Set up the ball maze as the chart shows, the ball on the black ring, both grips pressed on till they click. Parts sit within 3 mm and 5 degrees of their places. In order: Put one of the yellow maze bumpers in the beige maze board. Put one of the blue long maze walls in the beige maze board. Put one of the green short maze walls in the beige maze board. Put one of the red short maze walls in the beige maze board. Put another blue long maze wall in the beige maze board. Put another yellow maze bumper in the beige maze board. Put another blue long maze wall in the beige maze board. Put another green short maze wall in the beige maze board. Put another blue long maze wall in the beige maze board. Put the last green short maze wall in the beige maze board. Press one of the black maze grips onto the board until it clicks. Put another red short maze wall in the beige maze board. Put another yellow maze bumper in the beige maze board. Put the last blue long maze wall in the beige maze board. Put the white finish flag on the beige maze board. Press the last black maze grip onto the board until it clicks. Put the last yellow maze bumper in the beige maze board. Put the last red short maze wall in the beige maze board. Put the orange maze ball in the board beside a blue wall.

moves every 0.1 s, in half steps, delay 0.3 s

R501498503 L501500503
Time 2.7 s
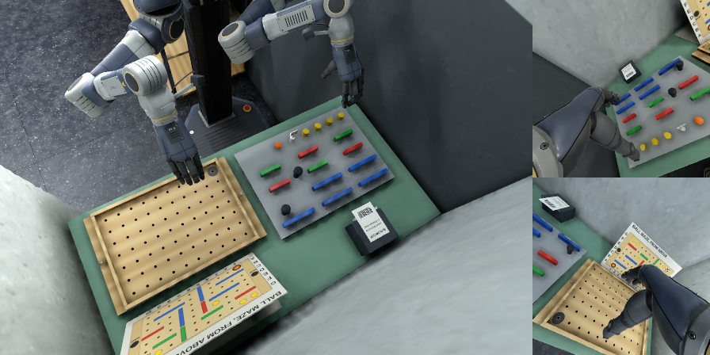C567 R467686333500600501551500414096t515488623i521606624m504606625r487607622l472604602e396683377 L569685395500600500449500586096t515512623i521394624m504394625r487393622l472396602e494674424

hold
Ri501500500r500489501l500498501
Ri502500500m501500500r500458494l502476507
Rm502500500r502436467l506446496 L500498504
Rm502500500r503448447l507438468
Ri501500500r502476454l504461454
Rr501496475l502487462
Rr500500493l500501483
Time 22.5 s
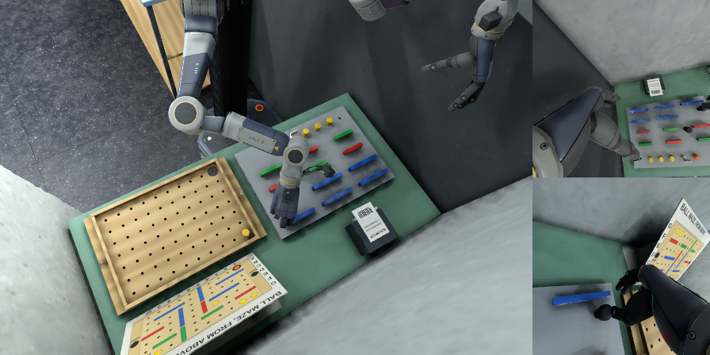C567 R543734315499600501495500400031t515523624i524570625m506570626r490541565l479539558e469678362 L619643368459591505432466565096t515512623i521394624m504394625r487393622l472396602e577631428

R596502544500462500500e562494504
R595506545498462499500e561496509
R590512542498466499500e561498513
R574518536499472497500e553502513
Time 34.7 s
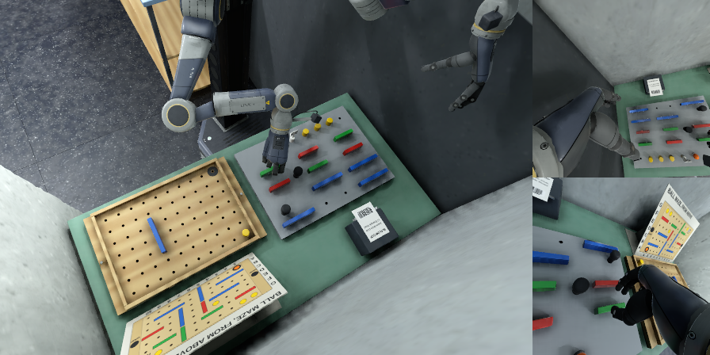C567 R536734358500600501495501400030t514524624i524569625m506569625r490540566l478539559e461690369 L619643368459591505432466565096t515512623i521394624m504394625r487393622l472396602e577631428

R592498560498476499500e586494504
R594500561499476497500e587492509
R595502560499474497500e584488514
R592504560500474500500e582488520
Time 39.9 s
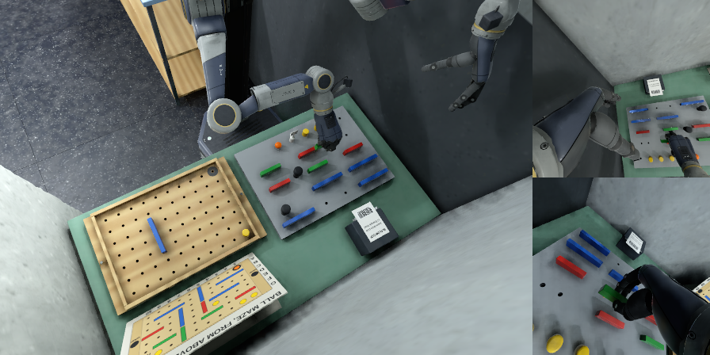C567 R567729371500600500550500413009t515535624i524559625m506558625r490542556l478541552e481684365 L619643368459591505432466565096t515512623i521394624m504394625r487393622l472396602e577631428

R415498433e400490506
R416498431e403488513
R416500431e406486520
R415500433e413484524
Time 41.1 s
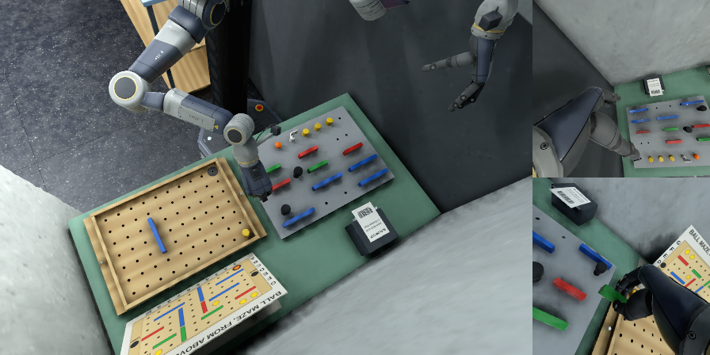C567 R511728325500600500550500413009t515535624i524559625m506558625r490543556l478541551e424674377 L619643368459591505432466565096t515512623i521394624m504394625r487393622l472396602e577630428

R417502434e482488512
R415506433e490494508
R417510434e496496502
R418516435e504504498
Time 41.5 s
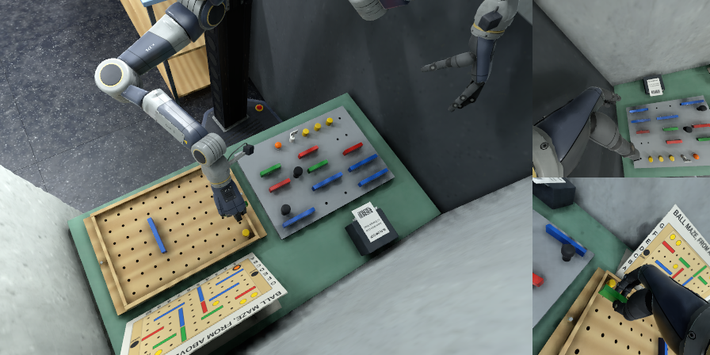C567 R493729310500600500550500413009t515535624i524559625m506558625r490543556l478541551e418671382 L619643368459591505432466565096t515512623i521394624m504394625r487393622l472396602e577630428

R423522438t501518494e512512493
R438530452e515518491
R457534467e517520492
R479532484
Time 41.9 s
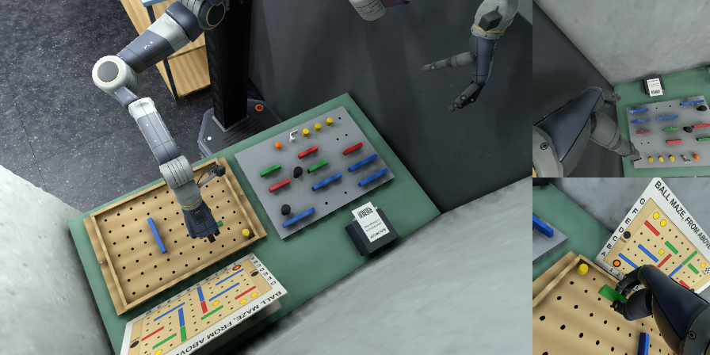C567 R475733295500600501549500413009t515535624i524559625m506558625r490543556l478541551e418671382 L619643368459591505432466565096t515512623i521394624m504394625r487393622l472396602e577630428

R491522496
R499512502
hold
hold
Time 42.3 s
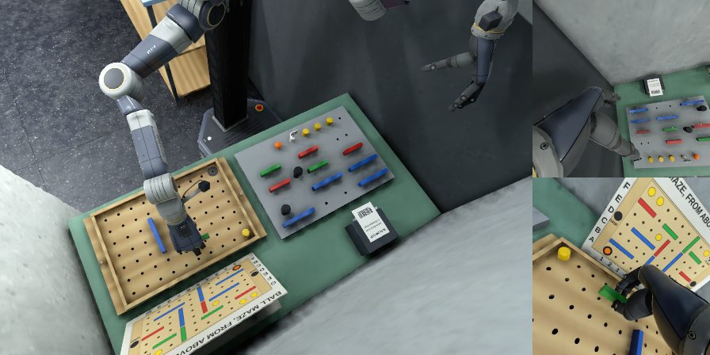C567 R469740289500600500550500413009t515535624i524559625m506558625r490543556l478541551e421675381 L619643368459591505432466565096t515512623i521394624m504394625r487393622l472396602e577630428

hold
R501498503
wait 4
R501496506
R503496507
hold
R501498503
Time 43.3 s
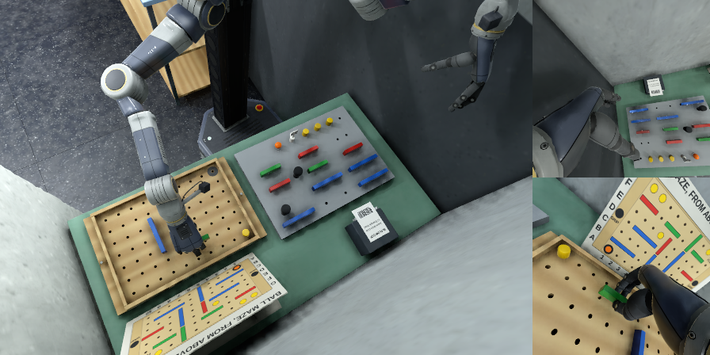C567 R469741289500600500550500413009t515535624i524559625m506558625r490543556l478541551e421675381 L619643368459591505432466565096t515512623i521394624m504394625r487393622l472396602e577631428

hold
R502500501500498500500
R503512502497496501500
R502524504496496499500
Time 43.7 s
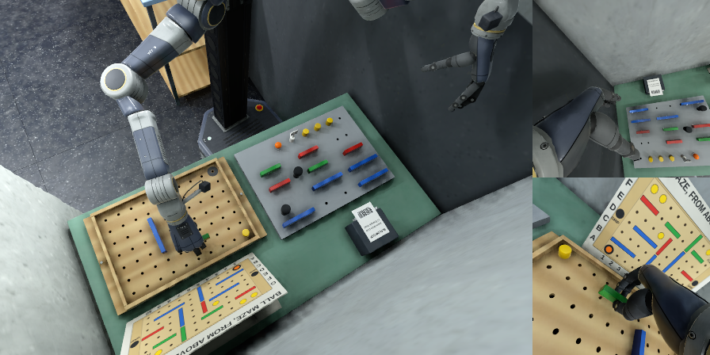C567 R469741290500600500550500413009t515535624i524559625m506558625r490543556l478541551e421675381 L619643368459591505432466565096t515512623i521394624m504394625r487393622l472396602e577631428

R499524504
R501514503
R502512504
R501512503
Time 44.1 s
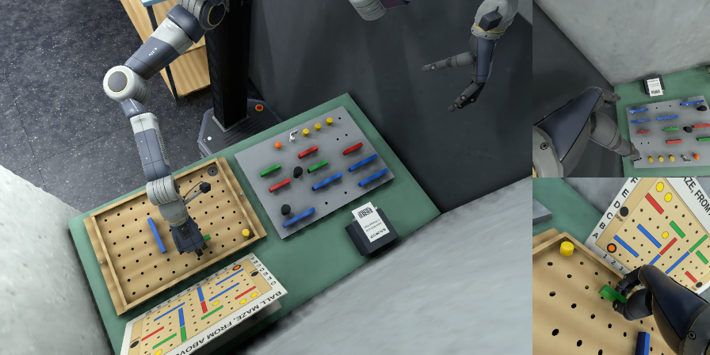C567 R469745290500600498551499414009t515535624i524559625m506558625r490543556l478541551e422678382 L619643368459591505432466565096t515512623i521394624m504394625r487393622l472396602e577631428

R499508502
hold
hold
hold
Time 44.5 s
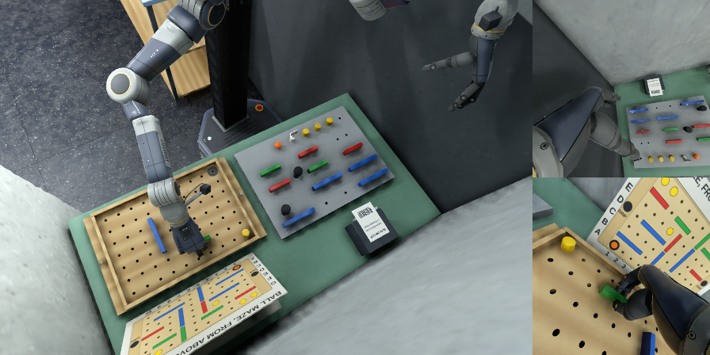C567 R469748290500600498552499414009t515535624i524559625m506558625r490543556l478541551e423680382 L619643368459591505432466565096t515512623i521394624m504394625r487393622l472396602e577631428

R501500503t500509497i499495498m500496498
R501502503t500499500i500499500m500499500
Rt500498500i500502500m500502500
R501496503t500498500i500503500m500503500
R499490504t500497500i500504500m500504500
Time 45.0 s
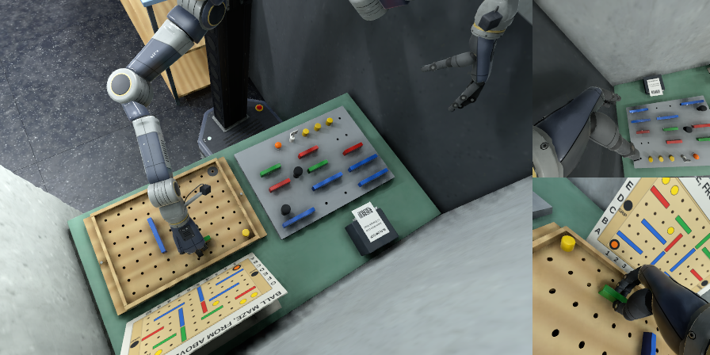C567 R469749290500600498551498414010t515534624i524559625m506559625r490543556l478541551e423680382 L619643368459591505432466565096t515512623i521394624m504394625r487393622l472396602e577631428

R501480506t500493500i500508500m500508500r500499502l500499501e495486497
R507466507m500507500r500496504l501498505e491478496
R517454514r500499505l500499504e488476500
R540454531i500502500r500499503e487478501
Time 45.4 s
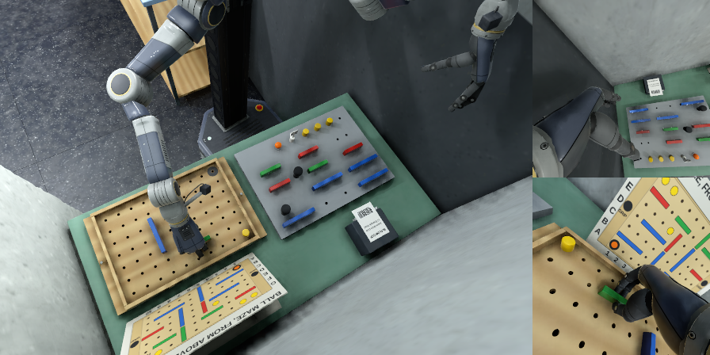C567 R469747290500600498551498414019t515529625i524563625m506563625r490543556l478541551e422679382 L619643368459591505432466565096t515512623i521394624m504394625r487393622l472396602e577630428

R561460545m500501500r500501505l501499504e491480499
R576470555l501499504e496484495
R586476559l501499504e504490491
R593484563r500500502e513500487
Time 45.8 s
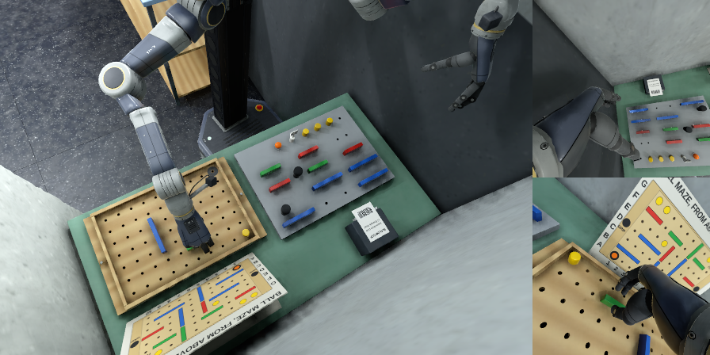C567 R477738295500600498551498414028t515525625i524568625m506568625r490541561l478540555e419674382 L619643368459591505432466565096t515512623i521394624m504394625r487393622l472396602e577630428

R592488565e521506483
R592492565r500499501e526514481
R592494565r500499501e534518477
R592496565e541518474
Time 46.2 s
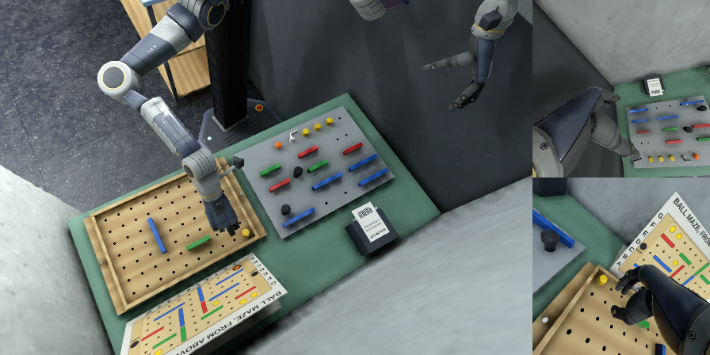C567 R497734308500600498551498414029t515525625i524568625m506569625r490541565l479539559e421673380 L619643368459591505432466565096t515512623i521394624m504394625r487393622l472396602e577630428

R590498564e549520472
R590498564e557522471
R592498565e563520469
R592498565e570518469
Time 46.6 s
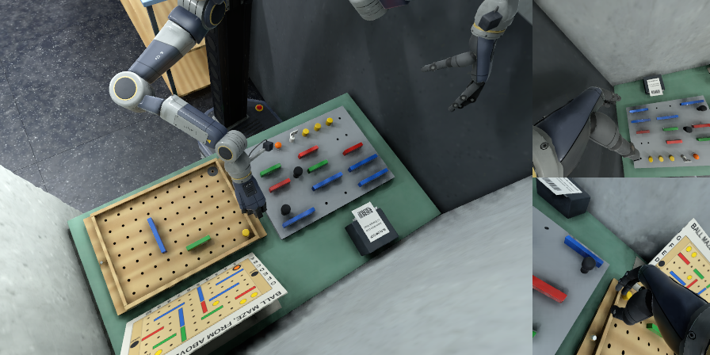C567 R517734322500600498551498414029t515525625i524568625m506569625r490540566l479539559e429678375 L619643368459591505432466565096t515512623i521394624m504394625r487393622l472396602e577630428

R590498564e578516472
R590498564503502499500e584516474
R592498565e589512477
R592498565500500500500e593510482
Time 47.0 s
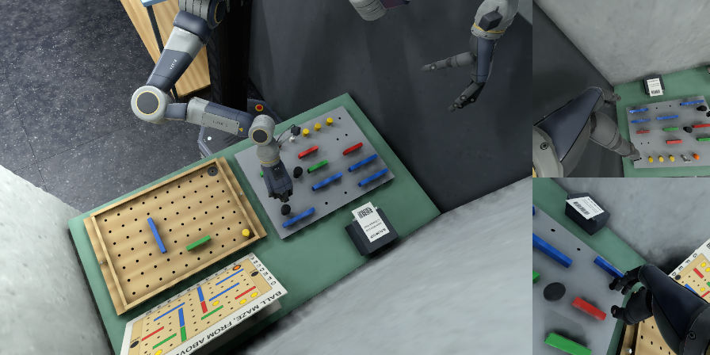C567 R537734335500600498551499414029t515525625i524568625m506569625r490540566l479539559e444682369 L619643368459591505432466565096t515512623i521394624m504394625r487393622l472396602e577630428

R590498564e597506487
R590500564e600504494
R590500564e603502500
R590500564e603500507
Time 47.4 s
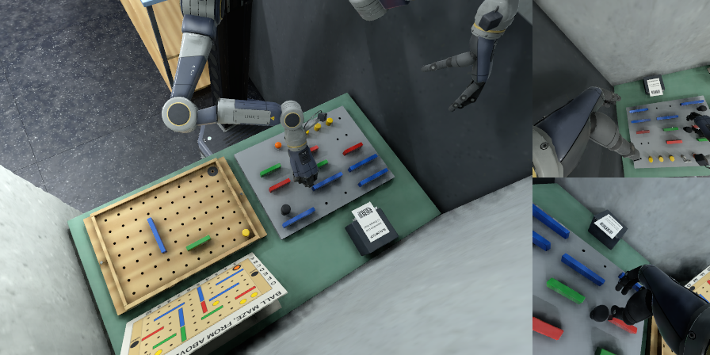C567 R557733349500600499551499414029t515525625i524568625m506569625r490540566l479539559e464684365 L619643368459591505432466565096t515512623i521394624m504394625r487393622l472396602e577631428

R590500564e602498516
R590502564501500498500e602494523
R590504564e599492531
R588508562e596492539
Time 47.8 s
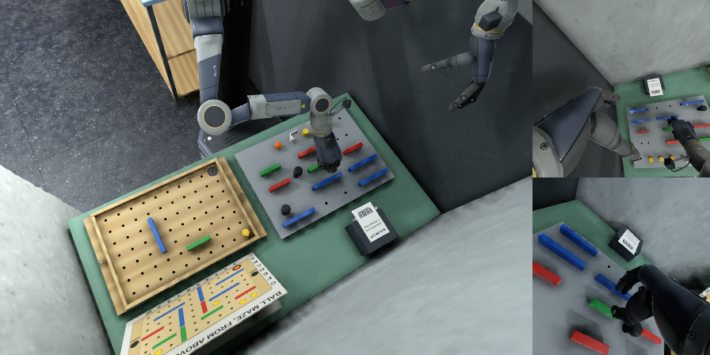C567 R577734362500600499551500414029t515525625i524568625m506569625r490540566l479539559e486684366 L619643368459591505432466565096t515512623i521394624m504394625r487393622l472396602e577630428

R584512562e590492545
R569514552e574494544
R551516538e554496538 L498498503
R529520521
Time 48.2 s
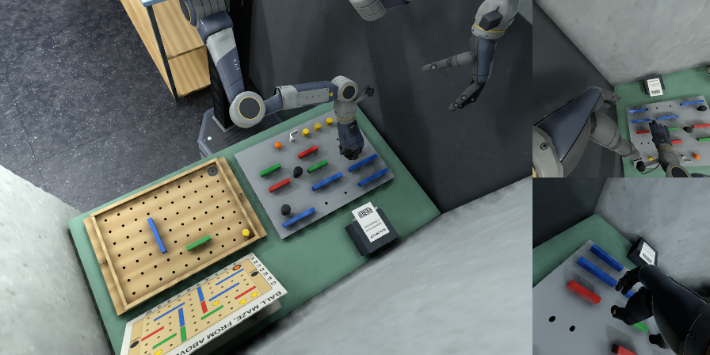C567 R596736376500600500551500414029t515525625i524568625m506569625r490540566l479539559e507682374 L619643368459591505432466565096t515512623i521394624m504394625r487393622l472396602e577631428

R511518509
R501512503
R499504502
R499500502500502500500
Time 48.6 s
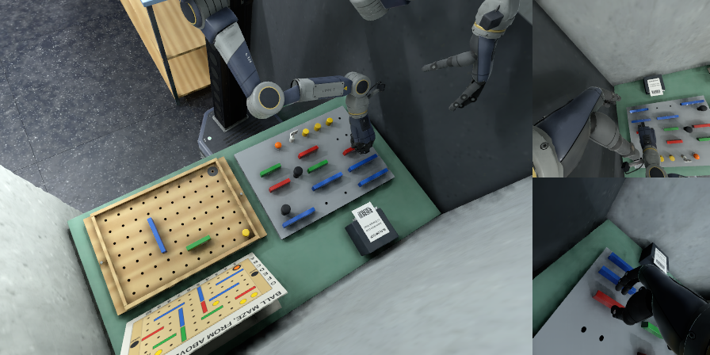C567 R604740381500600500551500414029t515525625i524568625m506569625r490540566l479539559e515682380 L619643368459591505432466565096t515512623i521394624m504394625r487393622l472396602e577630428

hold
hold
hold
hold
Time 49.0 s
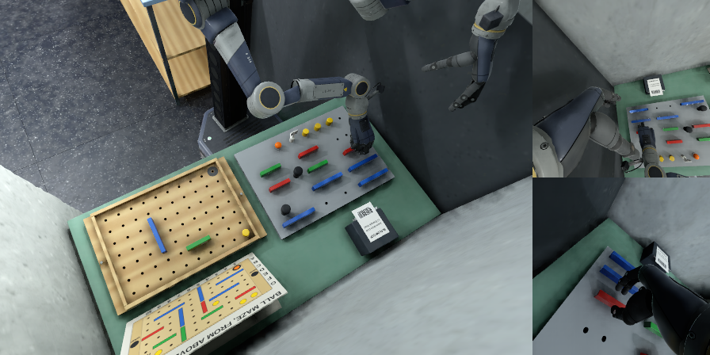C567 R604741381500600500550500413029t515525625i524568625m506569625r490540566l479539559e515682381 L619643368459591505432466565096t515512623i521394624m504394625r487393622l472396602e577630428

hold
hold
R496500499
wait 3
R499516502t500506500i500496500m500495500
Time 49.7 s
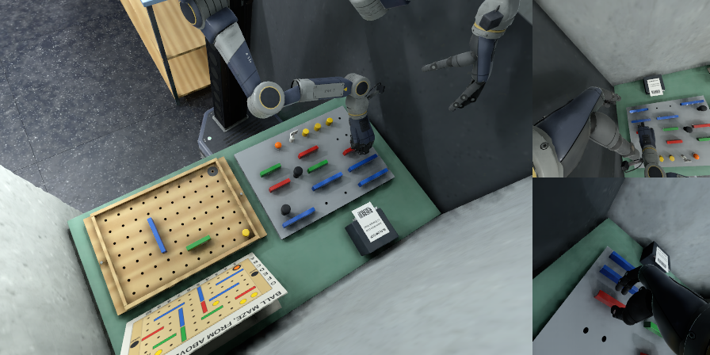C567 R604741381500600500550500413029t515525625i524568625m506569625r490540566l479539559e515682380 L619643368459591505432466565096t515512623i521394624m504394625r487393622l472396602e577630428

R497530501
R497532501i500496500m500495500
R497524501t500505500i500495500m500495500
R497514501t500505500m500495500
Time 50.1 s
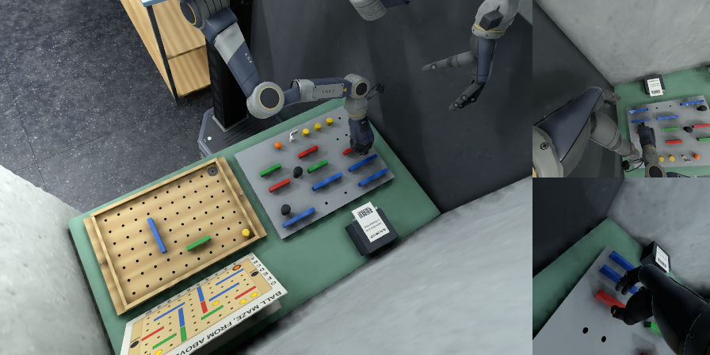C567 R604744381500600500550500413024t515527625i524567625m506567625r490540566l479539559e515684381 L619643368459591505432466565096t515512623i521394624m504394625r487393622l472396602e577630428

R497506501t500505500i500495500m500495500
Rt500505500i500495500m500495500
Rt500500499i500495500m500500499
Rt500505499i499499500m500498499
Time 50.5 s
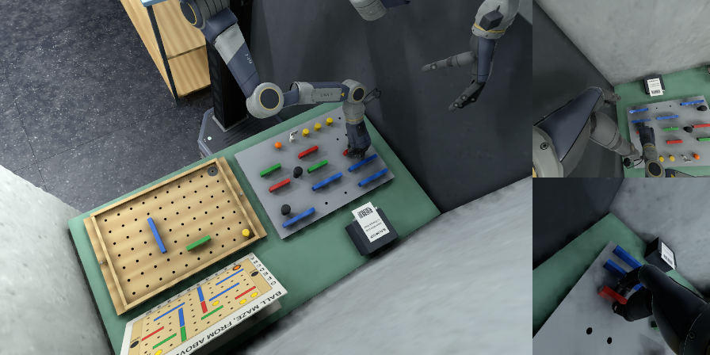C567 R604748381500600500550500413013t515533625i524561625m506561626r490540566l479539559e515685382 L619643368459591505432466565096t515512623i521394624m504394625r487393622l472396602e577630428

Rt501513496i499496498m500495497r500500498l500501499
Rt502520493i498494497m500491496r500500497l501500497
R499494502t502520493i498492497m499491496
R499486502i498491497m499490496r500500497l501500497
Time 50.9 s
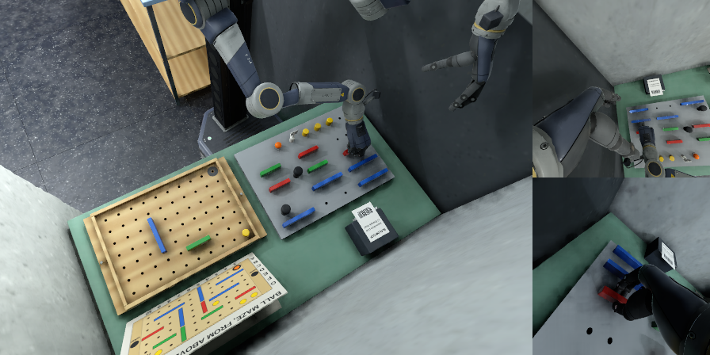C567 R604748381500600500550500413011t515533625i524559626m506560625r490540566l479539559e515685382 L619643368459591505432466565096t515512623i521394624m504394625r487393622l472396602e577630428

R498472499r500500497l501500497
R492460495
R477456485r500500497l500500498e480484472
R459458475e465486463
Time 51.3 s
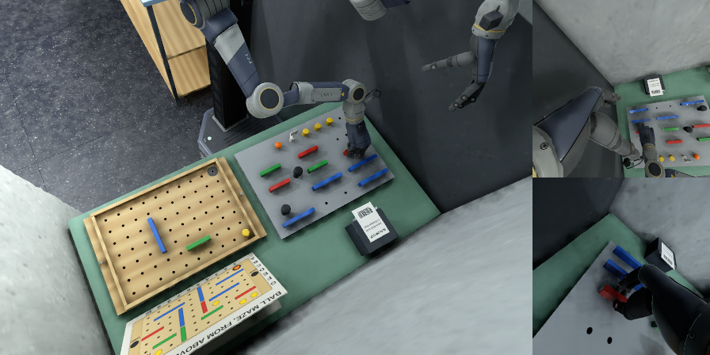C567 R604747381500600500550500413009t515535624i523560625m506559625r490540562l479539556e515685382 L619643368459591505432466565096t515512623i521394624m504394625r487393622l472396602e577630428

R441464462r500501497l500501498e445494457
R427470450e429502456
R417476444e415506459
R412484440r499501499l500501499e409506464
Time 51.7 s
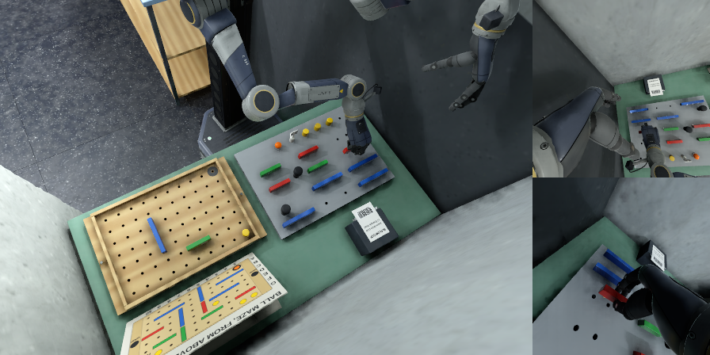C567 R598738377500600500550500413009t515535624i523559625m506559625r490540559l479539554e507682374 L619643368458591505432466565096t515512623i521394624m504394625r487393622l472396602e577630428

R411490439e404504471
R410492441e403504480
R408494440r500501499l500501499e403502487
R409496438e405500493
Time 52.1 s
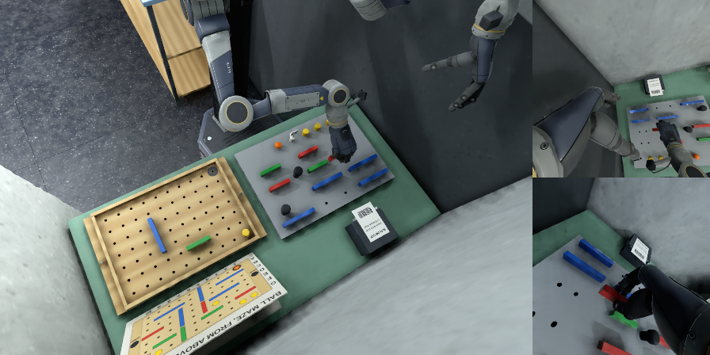C567 R580733364500600500550500413009t515535624i523559625m506559625r490541557l479541552e486684366 L619643368459591505432466565096t515512623i521394624m504394625r487393622l472396602e577630428

R411498439e407498499
R412498438e410496506
R411498439e413492512
R411498439e415490516
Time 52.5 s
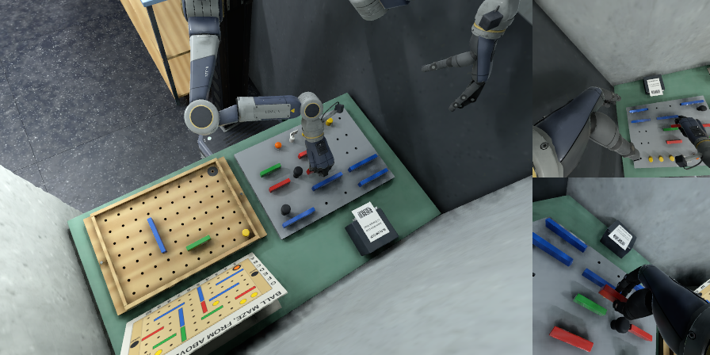C567 R560733350500600500550500413009t515535624i523559625m506559625r490542556l478542551e465684365 L619643368459591505432466565096t515512623i521394624m504394625r487393622l472396602e577630428

R411500439e423488519
R411500439e428488522
R411500439e434486524
R411500439e441486524
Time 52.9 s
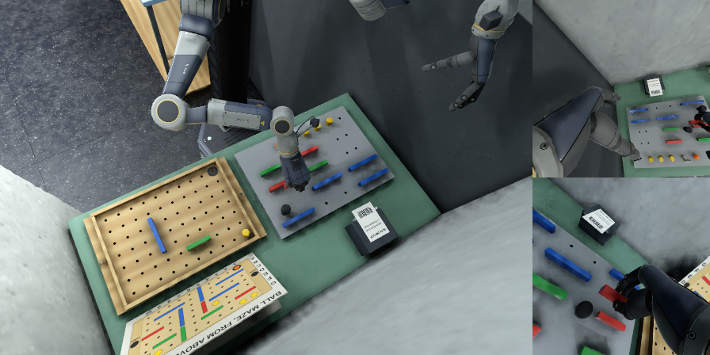C567 R540733336500600500550500413009t515535624i523559625m506559625r490542556l478542551e445682368 L619643368459591505432466565096t515512623i521394624m504394625r487393622l472396602e577630428

R411502439e449484524
R412504440e454484523
R414508441e462486521
R416512445e472490517
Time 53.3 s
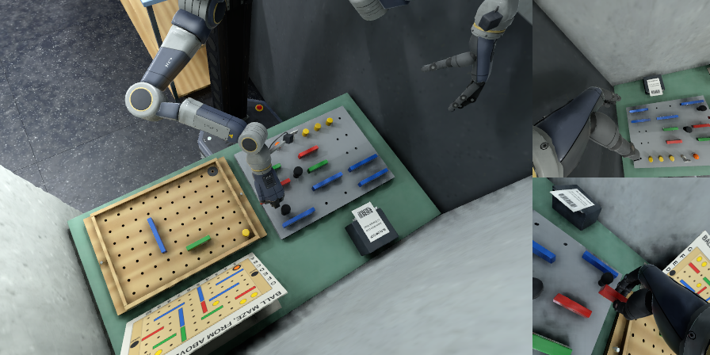C567 R521733322500600500550500413009t515535624i523559625m506559625r490542556l478542551e431679374 L619643368459591505432466565096t515512623i521394624m504394625r487393622l472396602e577630428

R430516454e482494512
R448518466499502502500e490500508
R472518481e499508504
R487518494e503508502
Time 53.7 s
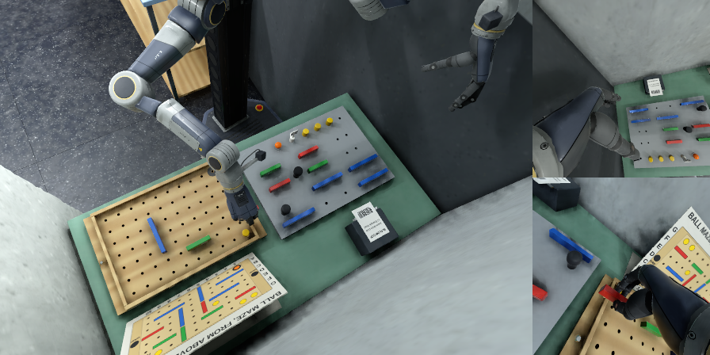C567 R502736309500600500550500413009t515535624i523559625m506559625r490542556l478542551e424677378 L619643368459591505432466565096t515512623i521394624m504394625r487393622l472396602e577630428

R497512501
R501504503
Rt501518493r500501499
hold
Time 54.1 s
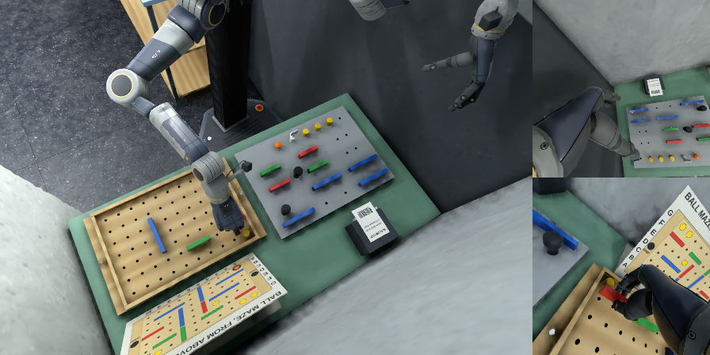C567 R496740305499600500549500413009t515535624i523559625m506559625r490542556l478542551e424678379 L619643368459591505432466565096t515512623i521394624m504394625r487393622l472396602e577630428

hold
R501498503
hold
hold
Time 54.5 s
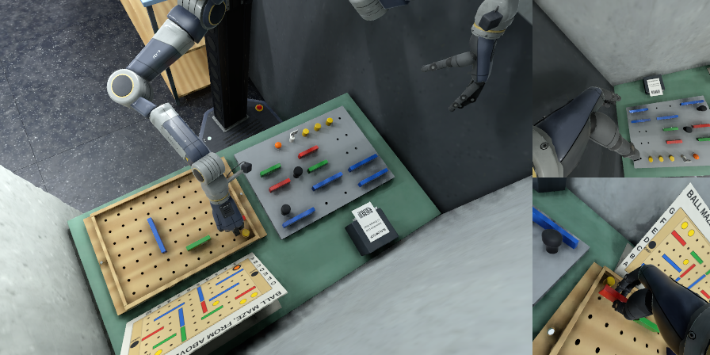C567 R496740305499600500549500413009t515535624i523559625m506559625r490543556l478542551e424678379 L619643368459591505432466565096t515512623i521394624m504394625r487393622l472396602e577630428

hold
hold
R502498504
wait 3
R501514506497498498500
R500528507492496497500
R498524506
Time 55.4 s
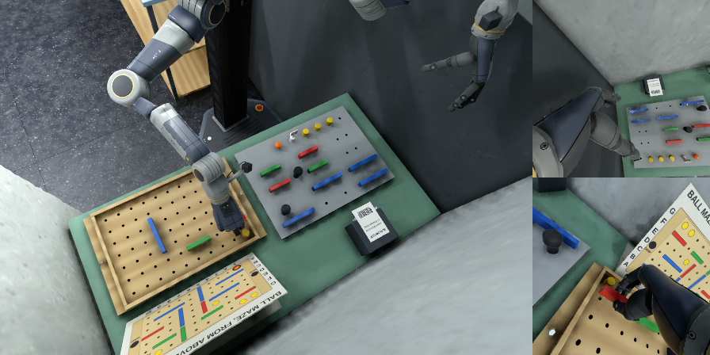C567 R497741305499600500549500413009t515535624i523559625m506559625r490543556l478542551e424678379 L619643368459591505432466565096t515512623i521394624m504394625r487393622l472396602e577630428

R499514504
R501512503
R501514503
R501508503
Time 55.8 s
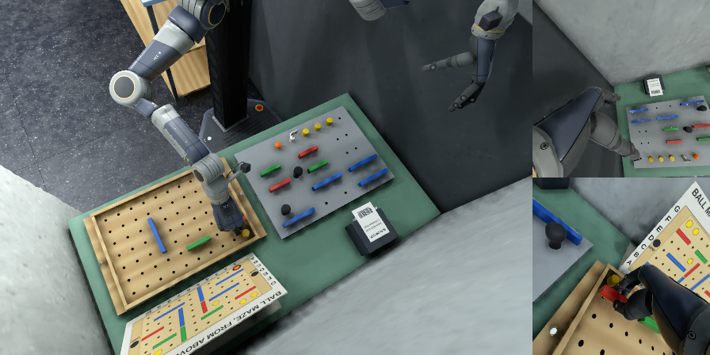C567 R497745306501600497551497414009t515535624i523559625m506559625r490543556l478542551e424682382 L619643368459591505432466565096t515512623i521394624m504394625r487393622l472396602e577630428

hold
R501498503t500518494
hold
Rt500513496i500493498m500493497
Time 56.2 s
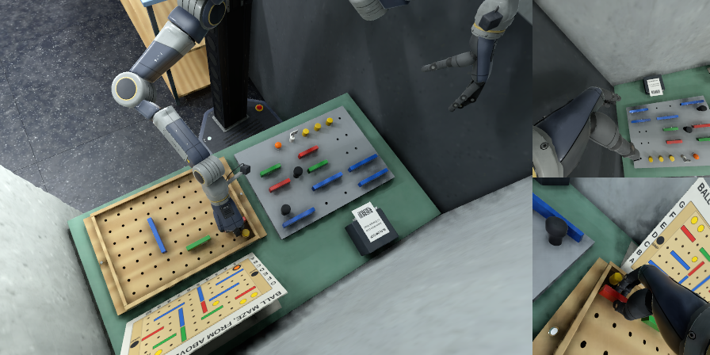C567 R497748306501600497551497414009t515535624i523559625m506559625r490543556l478542551e425683382 L619643368459591505432466565096t515512623i521394624m504394625r487393622l472396602e577630428

R501500503t500505498i500498499m500498499
R501502503t501499500i500501500m500501500
R501500503500498500500t500498500i499503500m500502500
Rt500497500i499504500m500503500
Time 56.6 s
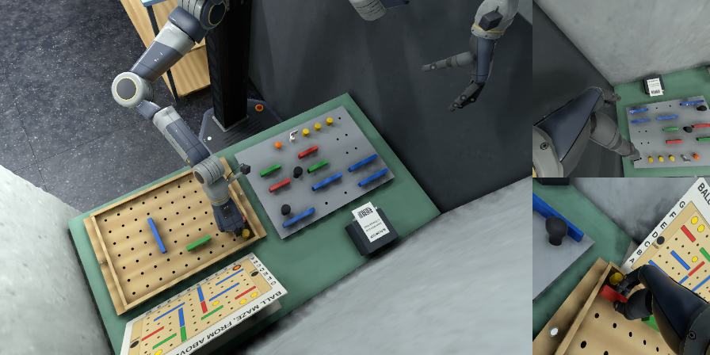C567 R497748306501600497551497414009t514535624i524559625m506559625r490543556l478542551e425683382 L619643368459591505432466565096t515512623i521394624m504394625r487393622l472396602e577630428

R501490503t500496500i500504500m500504500
R501480503t501492500i500507500m500508500r500498504l500498504
R507464507r500499503l500499503e497482491
R520454513i501504500m500504500r500498507l501498506e500480486
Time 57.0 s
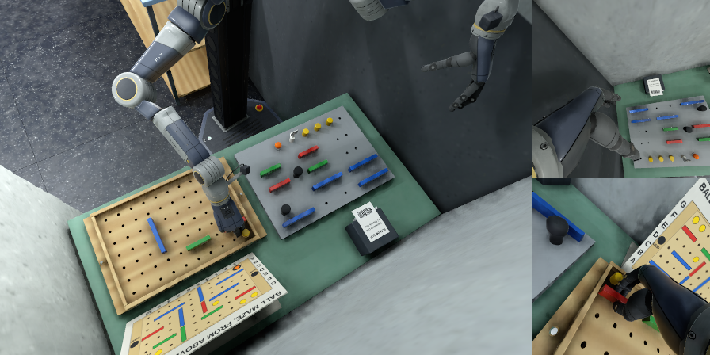C567 R497748306501600497551497414015t514532624i523563625m506562625r490543556l478542551e425683382 L619643368459591505432466565096t515512623i521394624m504394625r487393622l472396602e577630428

R545454527r500499504e512488482
R570460539l500500503e525496476
R586470547r500500502l500500502e539502470
R595478552502502501500r500500502l500500502e550510468
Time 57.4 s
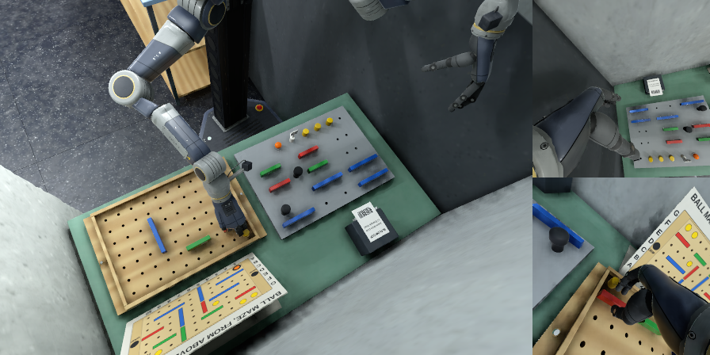C567 R500741307501600497551497414029t515525624i523569625m506569625r490541561l479540555e425680380 L619643368459591505432466565096t515512623i521394624m504394625r487393622l472396602e577630428

R598484555e561512466
R600490556r500500502e565510466
R600492556r500500502l500500501e572508466
R600494556e579510470
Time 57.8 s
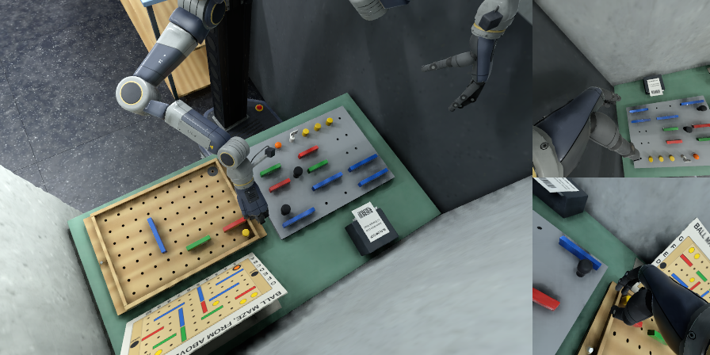C567 R519735317500600497551498414029t515525624i524569625m506569625r490540564l479539558e435681373 L619643368459591505432466565096t515512623i521394624m504394625r487393622l472396602e577630428

R600496556e584508474
R597498556e589506477
R597498556e593504482
R598498555503502499500e599500488
